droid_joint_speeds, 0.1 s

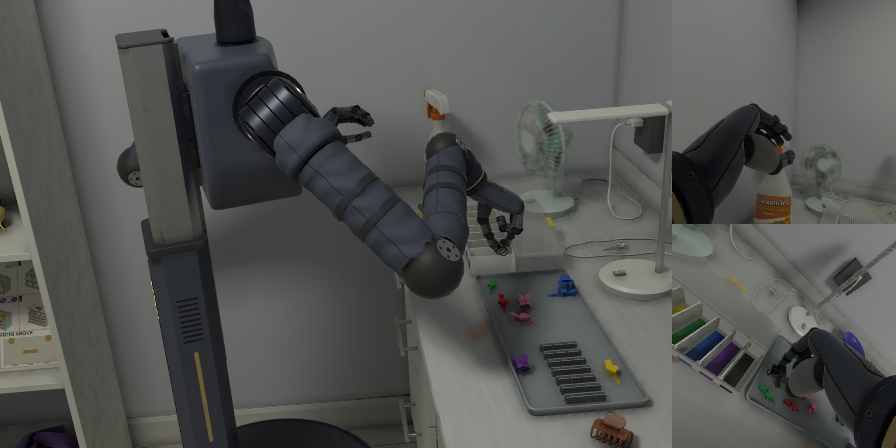R joints 37 40 -53 124 19 -96 69, 483 -162 92, 1 0 -100, 98 -20 1, 4, tips 15 32 124, 16 58 126, 7 44 71, -10 40 63, -21 39 57. L joints -50 20 8 137 24 27 27, 354 242 231, 89 -43 -13, -32 -40 -86, 15, tips 15 -32 124, 21 -62 125, 4 -62 125, -13 -62 121, -28 -64 109. Torso joints 660. Base. Camera -164 -1438 753, 23 89 -39, 96 -28 -8

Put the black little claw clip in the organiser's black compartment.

[0.12, -0.53, -0.11, -0.34, -0.21, -0.42, 0.23, 1.00, 0.000, 0.000, 0.000, 0.000, 0.000, 0.000, 0.000, 0.000, 0.000, 0.000, 0.000, 0.000, 0.000, 0.000, 0.000, 0.00, 0.00, 0.00, 0.00, 0.00, -0.01, 0.00, 0.85, 0.000, 0.000, 0.000, 0.000, 0.000, 0.000, 0.000, 0.000, 0.000, 0.000, 0.000, 0.000, 0.000, 0.000, 0.000, 0.000, 0.000, 0.000, 0.00]
